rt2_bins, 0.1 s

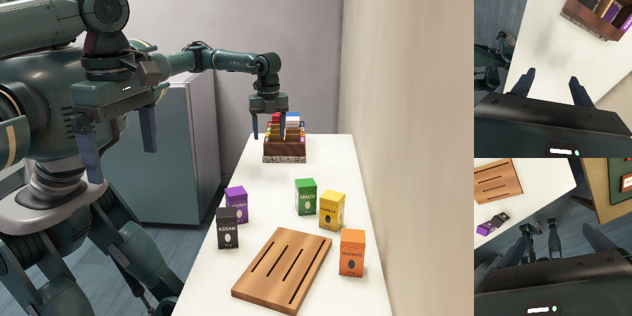R 366 -199 331, 0 0 -100, 0 -100 0, 110. L 321 457 143, 0 1 -100, 86 51 0, 67. Base. Camera 775 -619 557, -43 82 -39, 89 45 -5

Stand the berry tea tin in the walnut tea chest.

0 128 128 128 128 128 128 0 130 107 128 128 128 133 99 128 128 128
